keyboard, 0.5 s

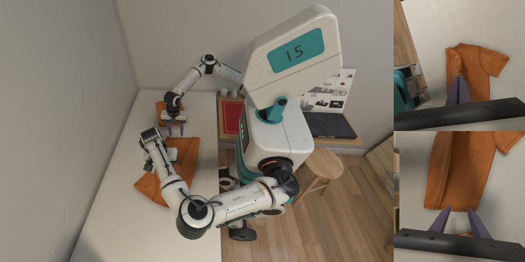R -108 813 662, 1 100 0, -100 1 5, 54. L -109 753 387, 17 99 0, -98 17 10, 2. Base. Camera 1675, 1 77 64, 100 -1 0

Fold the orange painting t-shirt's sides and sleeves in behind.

L> d39 r60 s12 k1 q4 j2 x2
